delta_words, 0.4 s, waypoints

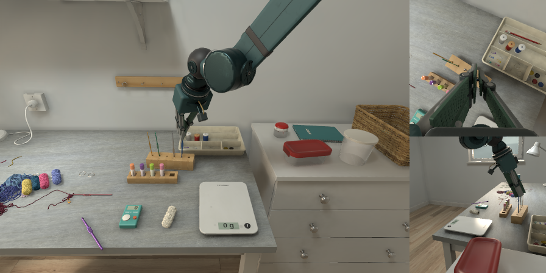R -80 394 762, -25 89 38, 88 5 47, 3. Camera 560, 1 48 88, 100 -1 0

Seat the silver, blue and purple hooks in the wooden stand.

R left 3 down 10 near 1 tipaway 1 tipright 1 close 3
